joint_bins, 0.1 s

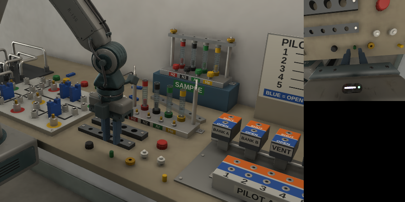R joints 39 18 -24 127 13 37 -72, 252 -332 909, 0 0 -100, 0 -100 0, 24. Torso joints 490. Base. Camera -357 -849 1369, 77 49 -40, 55 -83 3

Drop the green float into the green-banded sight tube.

129 129 129 129 129 126 127 55 128 128 128 128
